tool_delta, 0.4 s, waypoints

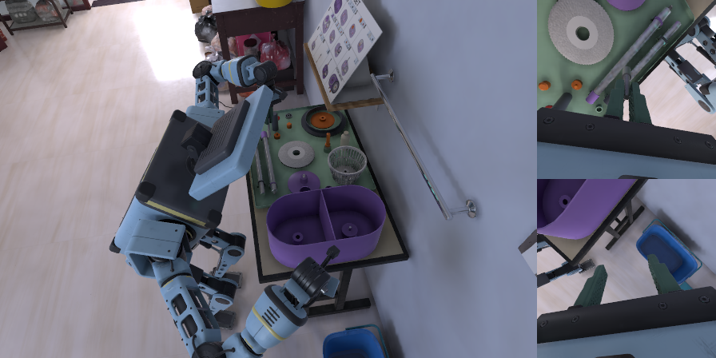R 74 992 420, 17 93 33, 89 0 -45, 60. L -75 1006 1131, -2 97 -23, -78 -16 -60, 9. Base. Camera 1959, -6 77 63, 100 7 0

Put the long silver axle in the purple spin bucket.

R500500500 L642549496495506501491 B500500500
